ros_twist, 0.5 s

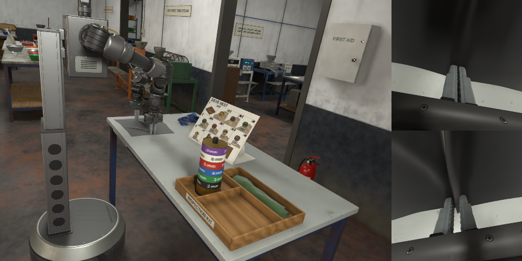R 445 13 14, 0 0 -100, 100 7 0, 11. L 426 317 14, 0 0 -100, -100 -6 0, 2. Base. Camera -119 -1567 654, 46 82 -34, 89 -45 12

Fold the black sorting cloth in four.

right_twist: {linear: {x: 0.007, y: 0.000, z: 0.001}, angular: {x: 0.00, y: 0.00, z: 0.00}}
right_gripper: {position: 0.001}
left_twist: {linear: {x: 0.000, y: 0.000, z: 0.000}, angular: {x: 0.00, y: 0.00, z: 0.00}}
left_gripper: {position: 0.005}
cmd_vel: {linear: {x: 0.000, y: 0.000}, angular: {z: 0.000}}
